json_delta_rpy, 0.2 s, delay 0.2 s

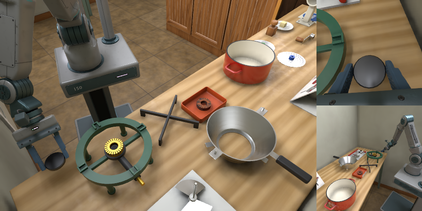R 549 -171 89, 63 13 -77, 20 -98 0, 57. Camera 970 4 657, -64 24 -73, 39 92 -4

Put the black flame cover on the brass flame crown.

{"arm": {"position": {"x": 5.8, "y": 42.0, "z": 17.6}, "rotation": {"roll": -0.1, "pitch": 0.0, "yaw": 1.6}, "grip": 0.43}}
